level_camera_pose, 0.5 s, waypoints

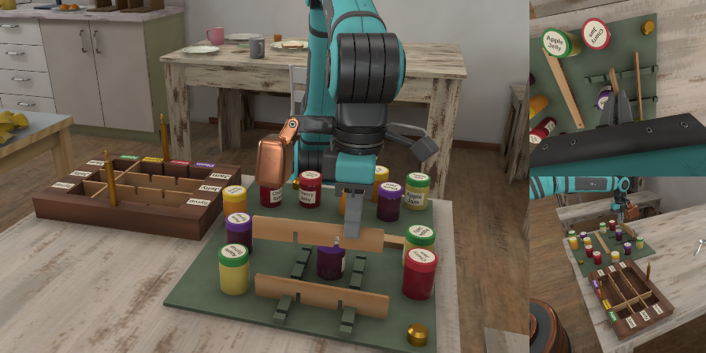R 120 353 592, 0 100 -1, -23 -1 -97, 4. Camera 467, 0 42 91, 100 1 0
R530588398500600499477499403004

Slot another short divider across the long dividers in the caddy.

R500584433502600495538495408000
